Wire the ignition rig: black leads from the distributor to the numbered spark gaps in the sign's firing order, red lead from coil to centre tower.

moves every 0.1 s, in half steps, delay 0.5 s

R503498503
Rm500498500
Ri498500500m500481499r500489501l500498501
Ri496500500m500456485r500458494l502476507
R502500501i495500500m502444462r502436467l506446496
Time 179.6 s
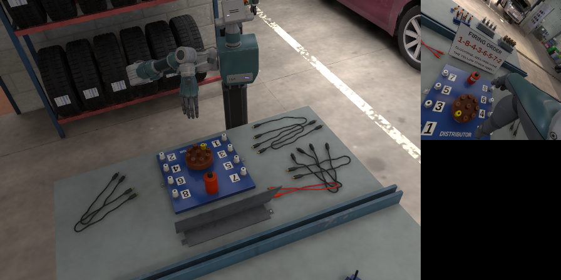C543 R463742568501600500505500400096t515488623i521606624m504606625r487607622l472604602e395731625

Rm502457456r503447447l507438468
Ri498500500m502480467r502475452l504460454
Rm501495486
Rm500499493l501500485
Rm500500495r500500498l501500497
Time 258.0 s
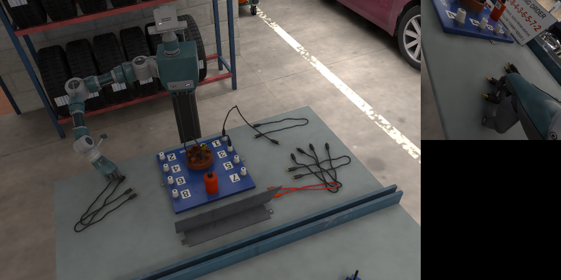C543 R355826546504600502583498444013t517527606i517567608m506543574r490540566l478539560e312752631

Rt500501500
Rt500502500
hold
hold
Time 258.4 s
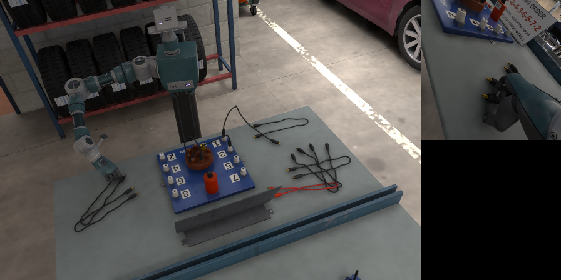C543 R355826546504600502583498444008t517532607i517567608m506543574r490540566l478539560e312752631

Rt500501500
Rt500501500
Rt500501500
Rt500501500
Rt500498499i500498499
Rt501504496i501493497m500500498r500500498l501501498
Rt501511493i502487494m500500497r500500497
Rt502515492i503485493m500500497l501501497
R503496503t502513493m500500497r500500497l501500497
R503490503t502514493i503486494m500500497r500500497
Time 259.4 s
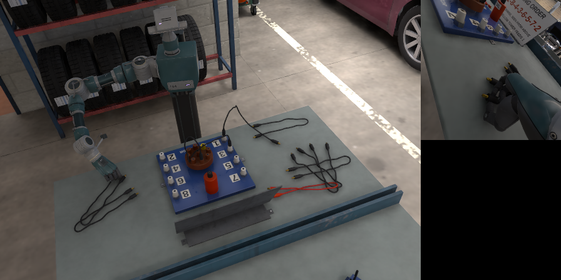C543 R355826546504600502583498444005t517535607i517567608m506543574r490540566l478539560e312752631

R502482501m500500497l500500498
R500472502m500500497r500500497l500500498
R500462502i500485492m500500497l500500498
R500450502
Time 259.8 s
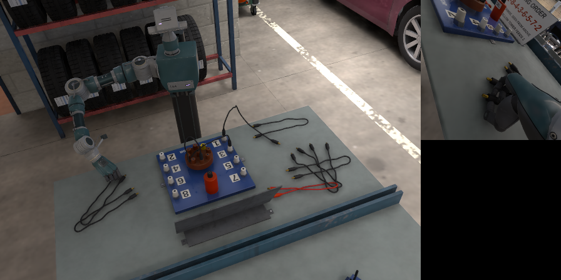C543 R355826546503600502583498444001t518537604i518563606m506543571r490540563l479540557e312752631

R502442501i502485492m500500497r500501498l500501498e496482507
R502444501
R500452502
R500472502m500501499r499501499l500501499
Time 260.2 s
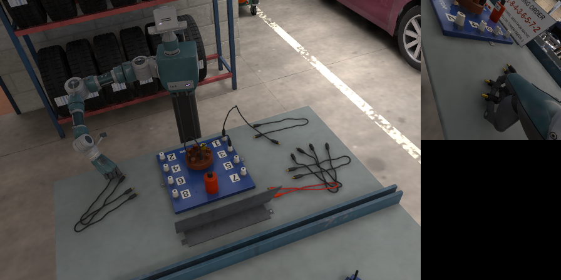C543 R355822546503600502583499444001t518538605i521563607m506543567r490540560l479540555e312751631

hold
hold
Rm500501500r500501499l500501499
R503498503
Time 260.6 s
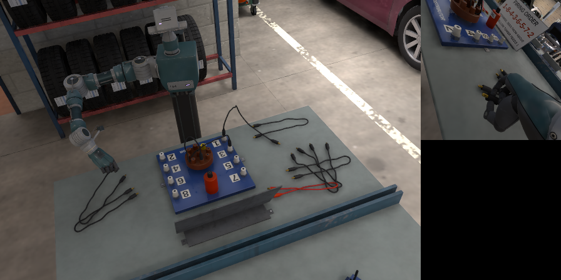C543 R355812546503600502583498444001t519537605i519563607m506543564r490541558l479540552e311748633

R503508503
R503526503
R502548501
R502564501
R503564503
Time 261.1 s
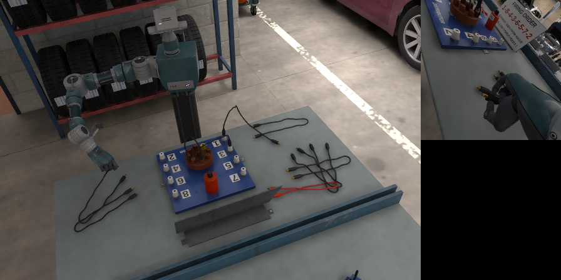C543 R355809546503600502583498444001t518537605i519563607m506545563r490542557l478542552e311747634

R503550503
R503530503t501507496i501492496
Rt500501500i500499500
Rt500499500i500501500
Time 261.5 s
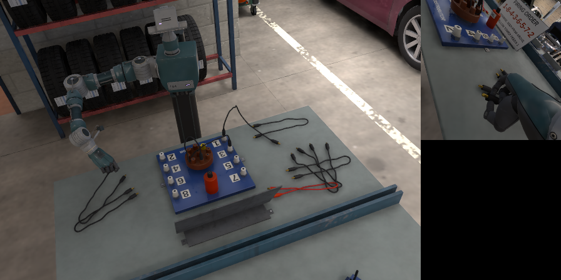C543 R355814546503600502583498444001t518537605i519563607m506545563r490542556l478542551e311748633

Rt500499500i500502500
R502498501t500498501
Ri500501500
Rt500498501
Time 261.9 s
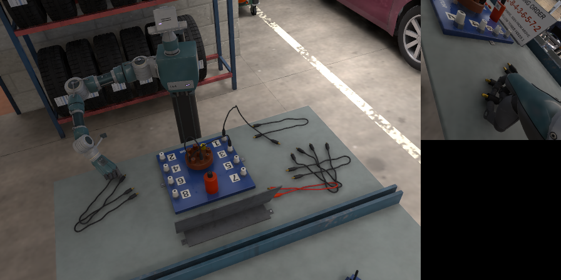C543 R355825546503600503583499444002t519537605i519563607m506545563r490542556l478542551e312751631

Rt500500499i500501500
hold
hold
hold
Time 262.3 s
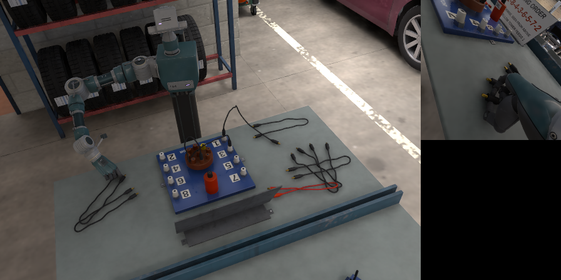C543 R355825546503600502583499444005t518535606i519565607m506545563r490542556l478542551e312751631

hold
R500498500t499503501i499496501m500498511r500498510l501497509
hold
R502498501i499495500
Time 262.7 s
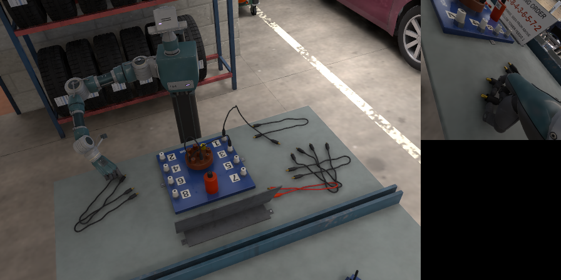C543 R355825546503600502583499444007t518534606i519566607m506545563r490542556l478542551e312751631

Rt500500498i500497498l500500502
Rt501507495i501491495m500501498r500500498l500500498
Rt502514491i503486492m500500497r500500497
R502494501t502516491i503486492m500500497l501500497
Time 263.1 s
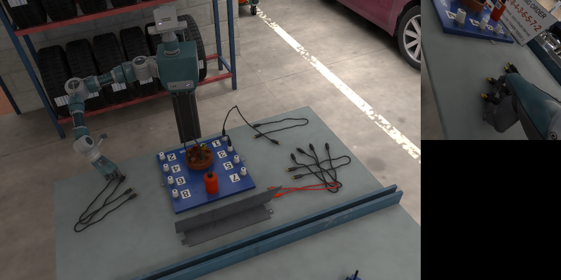C543 R355825546503600502583499444006t518534606i519566608m506544565r490541558l478541552e312751631

R502488501i503485492m500500497r500500497l501501497
R500478502t502515492m500500497r500500497
R500468502t502515492m500500497l501500498
R500456502m500500497r500500497l500500498
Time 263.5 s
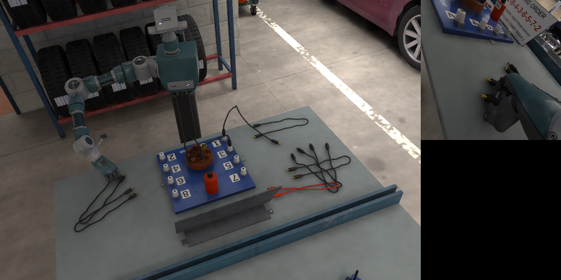C543 R355825546503600502583499444003t518535606i518562607m506543573r490540566l479539559e312751631

R502444501
R502442501t504515491m500500497r500501497l500500498
R500446502
R500462502m500501497r500501498l500501498
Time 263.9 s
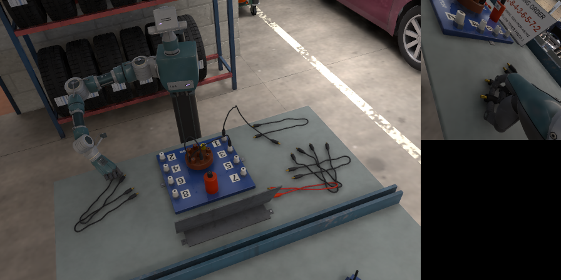C543 R355824546503600502583499444001t517536605i525561607m506543569r490540562l479540556e312751631

R501480504
R503494503
Rt505515491i495485491m500501499r499501499l500501499
hold
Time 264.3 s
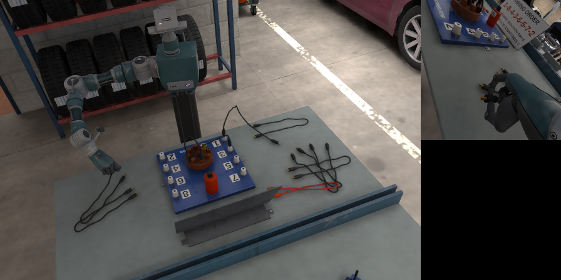C543 R355814546503600502583498444000t517537605i526561607m506543566r490540559l479540553e311749633

hold
Rr500502499
R504498501
hold
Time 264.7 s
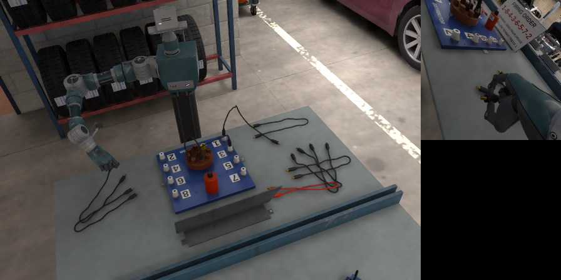C543 R354809546503600502583499444001t517537605i526561607m506544563r490541557l478541552e311748634

hold
hold
R502518501
R502540501e502502491
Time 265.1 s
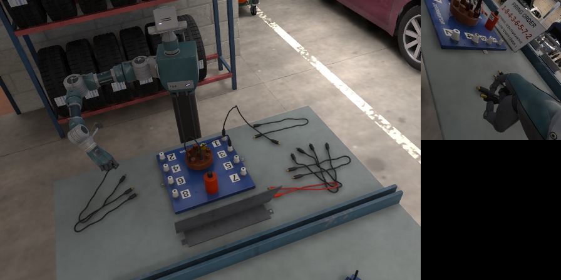C543 R354809546503600502583498444001t519537605i523561607m506545563r490542556l478542551e311748634

R503560503
R503564503
R503558503
R503540503t503512494i498487493
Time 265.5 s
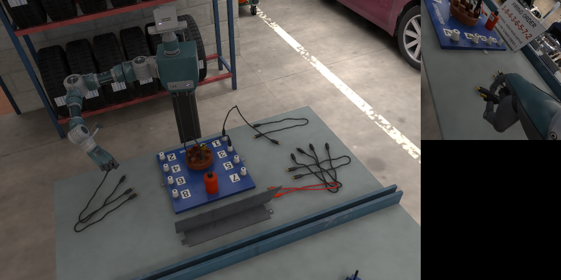C543 R355809546503600502583498444002t519537605i523561607m506545563r490543555l478542551e311748634

R502520501t501504498i499495498
Rt500499500i501500500
Rt499499500i501501500
Rt500498501i501502500
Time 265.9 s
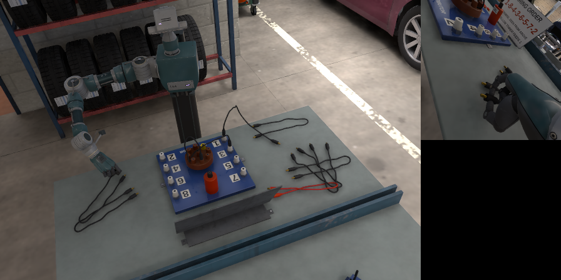C543 R355821546503600503583499444002t519537605i523561607m506545563r490543555l478542551e312749632

Rt500498500i501502500
Rt499495500i499504499m500499503r500499502l500499501
Rt498494501i497504500m500499506r500496504l501497503
Ri495503500r500499505l501498505
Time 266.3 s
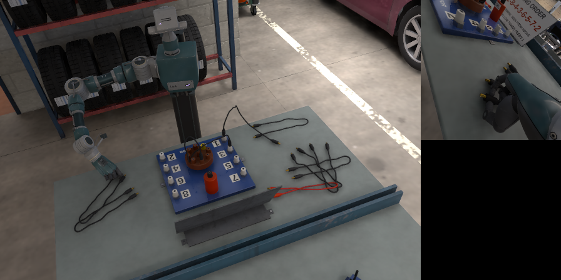C543 R355825546503600502583498444004t520535606i523562608m506545563r490543555l478542551e312751630

Rt499497500m500500506r500499503
R500498502502498500500m500500506r500500506l500500502
R502490501509494496500i498500500l500501503
R504484501516490492500i499500500r500499505
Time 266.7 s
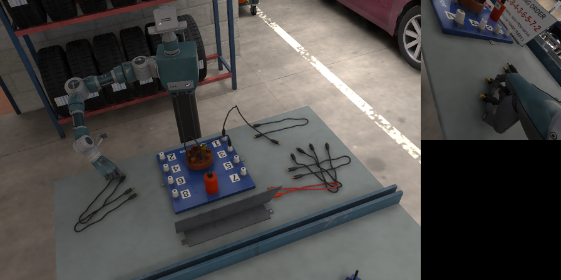C543 R355825546503600502583498444009t519531606i523566608m506545564r490543556l478541551e312751631

R506478500524486488500i499499500m500500502r500500502l500500503
R504478501528484487500r500500501
R504478501528484487500
R504480501528484487500
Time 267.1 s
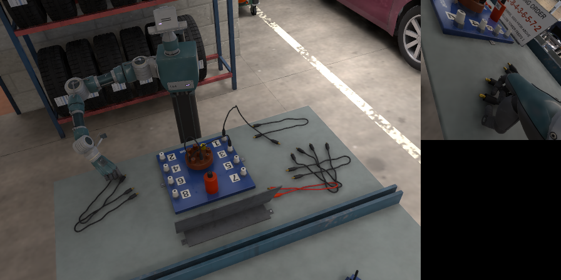C543 R355825546504600503583499445013t518527606i518568608m506544572r490541563l478539556e312751630

R504482501528484487500l501500501
R504486501528484487500
R502492501518490491500
hold
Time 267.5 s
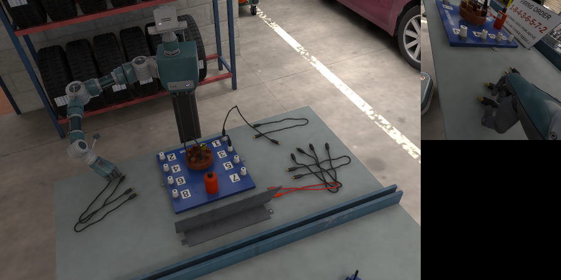C543 R356821547511597520588500453013t518527606i517567608m506544574r490540566l478539559e315752624

hold
hold
hold
R502502501496500501500
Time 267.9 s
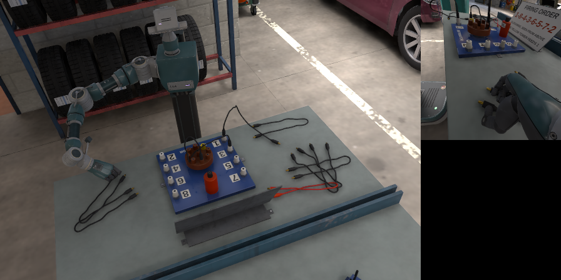C543 R357818547517590539593498463013t518527606i517567608m506544575r490540566l479539560e321754614

R503506503495502503500e497494503
R501512504491506504500
R501516506489508505500
R501516506489506505500
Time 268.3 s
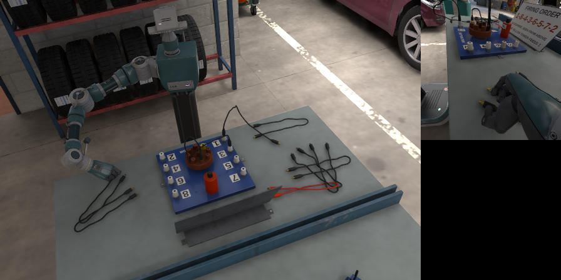C543 R357817547517590541593498464013t518527606i517567608m506544575r490540566l479539560e322755612

R503512503493504504500
R504510501
R502512501498500500500
R499510504
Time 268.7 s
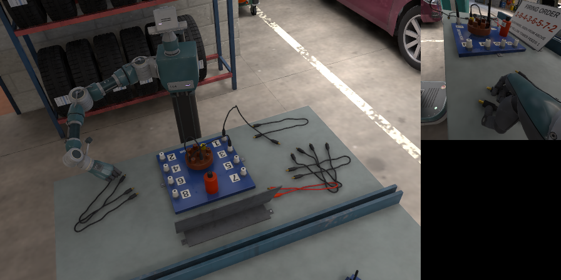C543 R357819547516592536592499461013t518527606i517567608m506544575r490540566l479539560e321754613

R495508505
R492508508
R490510509
R495512505
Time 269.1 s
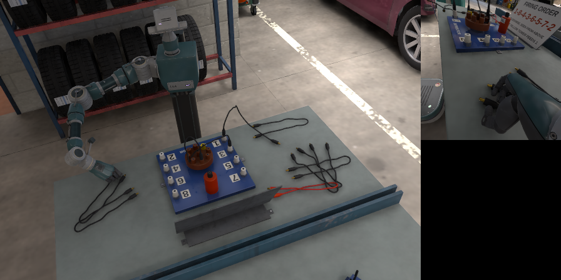C543 R357822547515593532591499459013t518527606i517567608m506544575r490540566l479539560e319754616

R500512502
R504510501
R509508502m499500501
Rm499500502
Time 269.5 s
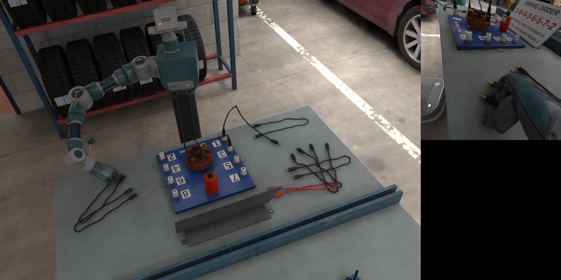C543 R355825548515594532591499460013t518527606i517567608m506544574r490540566l479539560e319755616

Rm499500503
Rt500505500i501495500m500500502
hold
hold
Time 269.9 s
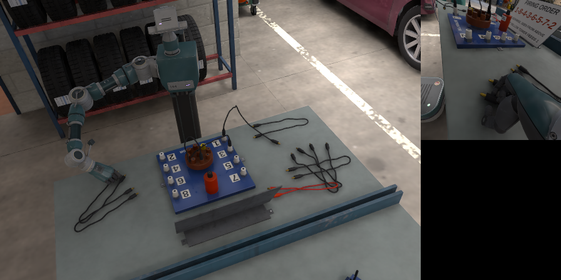C543 R355825548515594531591498459013t518527606i517567608m507544572r490540566l479539560e320755616

Ri500501500
Rt500501500
Rt500502500
Rt500503500
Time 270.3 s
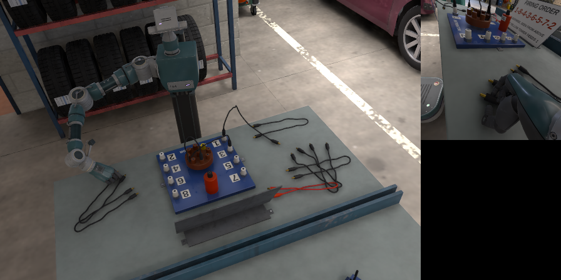C543 R355826547516594531591498459010t518529606i518564608m506543572r490540566l479539560e320756616

Rt500503500
Rt500503500
Rt500500499i500497499
Rt501507495i502490495m500501500r500500498l500500498
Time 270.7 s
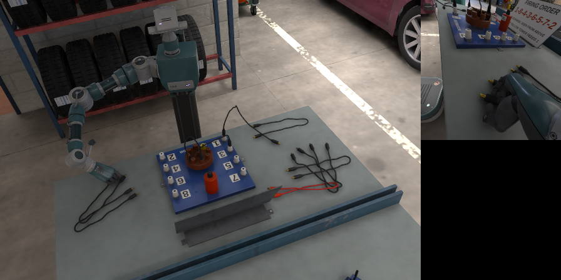C543 R356826547515594531591498459006t518533606i518564608m506543571r490540566l479539560e320756616

Rt502513492i503485492m500500498r500500497
R503500505t502515491i503485491m500500497l501500497
R501492506t502515492i502486493m500500497r500500497
R501480506m500500497r500500497l501500498
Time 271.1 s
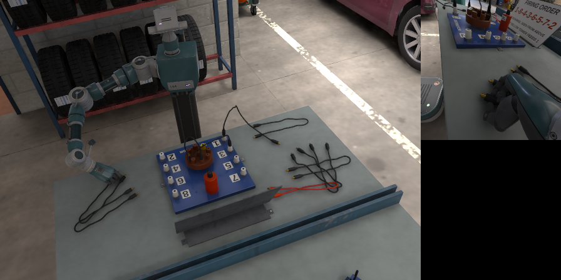C543 R355826547515594531591498459004t518535607i518565608m506543572r490540566l479539560e320756616

R502468501m500500497l500500498
R502456501i500485493m500500497r500500497l500500498
R502444501
R500442502i501485492m500501498r500501497l500501498
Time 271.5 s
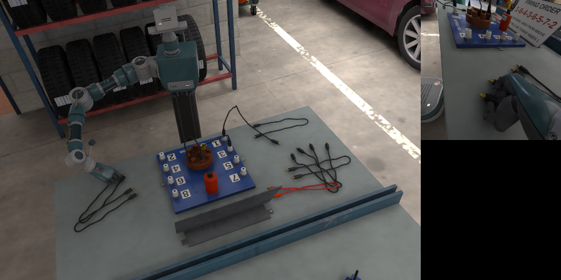C543 R356826548515594531591499459001t518536605i520561606m506543569r490540563l479539557e320756616

R500446502e497480503
R500462502e499482502
R502480501m500501499r500501498l500501498
hold
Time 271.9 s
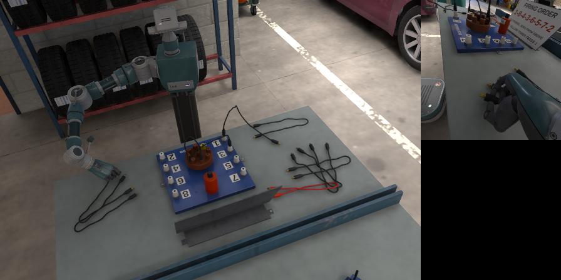C543 R355819548515594531591499460001t518537605i518562607m506544565r490540560l479540555e319754617

hold
Rr499501499
R502494501
R514484497498498499500
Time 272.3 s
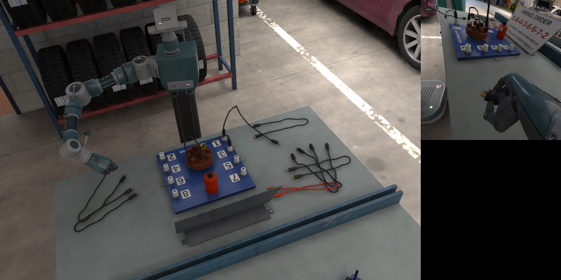C543 R355810548515594531591499460001t518536605i518562607m506545564r490541558l479541553e318750619

R527472491494496500500
R542470487485490498500
R554474484476484496500
R559480481471480493500
R560482483469478491500
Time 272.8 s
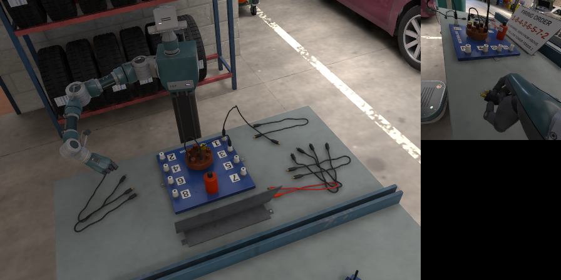C543 R355810548515594532591499460002t518536605i518562607m506545563r490542556l478541551e318750619

R556484484467478492500
R552486487467478492500
R550486487467478492500
R549488490467480492500e501500498
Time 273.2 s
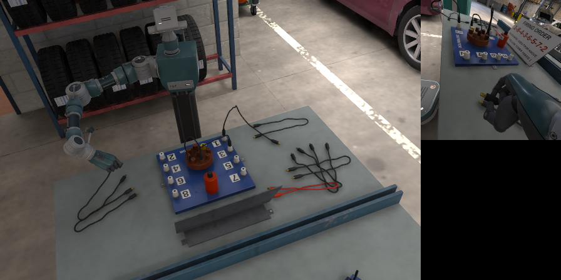C543 R364804544515596522594492468002t518536605i518562607m506545563r490542556l478541551e318749618

R546488493465480492500
R544488495465482492500
R542490495465482492500
R542492495467482492500
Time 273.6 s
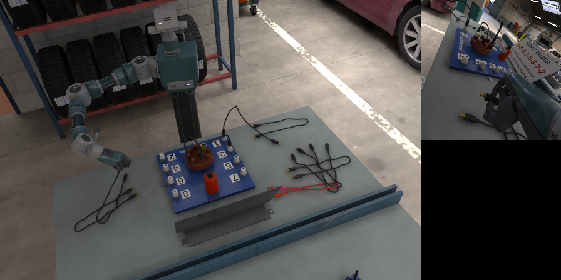C543 R375802540519598502597482486002t518536605i518562607m506545563r490542556l478541551e319750616

R542492495465482492500
R543490497465484492500
R543492499465484492500
R541492500465484492500
